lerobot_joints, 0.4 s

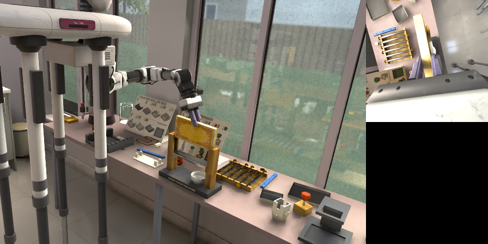R joints -11 90 80 128 -84 -72 154, 464 -402 309, -2 -47 -88, -100 4 0, 20. Torso joints 656. Base. Camera -623 -1099 733, 77 55 -31, 60 -79 8
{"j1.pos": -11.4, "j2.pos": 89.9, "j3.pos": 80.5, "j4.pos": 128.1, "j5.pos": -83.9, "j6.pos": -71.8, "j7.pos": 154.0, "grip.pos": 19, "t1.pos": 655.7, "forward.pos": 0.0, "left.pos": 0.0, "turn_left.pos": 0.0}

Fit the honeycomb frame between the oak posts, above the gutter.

{"j1.pos": -13.4, "j2.pos": 86.7, "j3.pos": 87.0, "j4.pos": 130.2, "j5.pos": -76.7, "j6.pos": -67.7, "j7.pos": 153.5, "grip.pos": 12, "t1.pos": 653.3, "forward.pos": 0.0, "left.pos": 0.0, "turn_left.pos": 0.0}
